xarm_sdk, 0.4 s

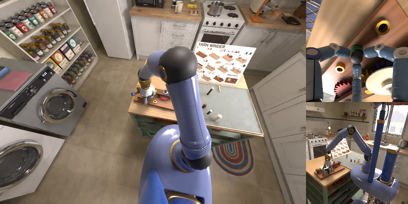R 394 280 50, -3 0 -100, 100 8 -3, 28, tips 0 -22 133, 19 11 133, -19 11 132. Base. Camera 5 163 713, 49 9 -87, 18 -98 0
arm.set_servo_cartesian([394.2, 280.4, 50.2, -178.2, 0.1, 94.8])
arm.set_gripper_position(170)
arm.move_thumb(0.0, -22.3, 132.6)
arm.move_index(19.5, 11.0, 132.6)
arm.move_middle(-19.0, 11.0, 132.1)
base.move(0.0, 0.0, 0.0)

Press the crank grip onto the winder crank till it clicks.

arm.set_servo_cartesian([396.5, 246.3, 104.6, -180.1, -0.2, 94.2])
arm.set_gripper_position(184)
arm.move_thumb(0.0, -23.3, 132.6)
arm.move_index(20.5, 12.1, 132.6)
arm.move_middle(-20.0, 12.0, 133.1)
base.move(0.0, 0.1, 0.0)
